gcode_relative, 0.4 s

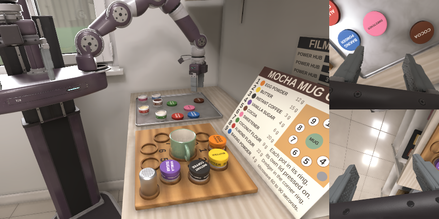R 345 -59 330, 0 0 -100, 0 100 0, 94. L 224 637 123, 1 0 -100, -32 95 0, 68. Base. Camera 893 -67 436, -74 54 -41, 61 79 -5

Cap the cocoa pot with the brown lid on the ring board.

T1 G91 G1 X-0.4 Y0.0 Z0.1
T2 G91 G1 X-47.6 Y63.6 Z-31.9
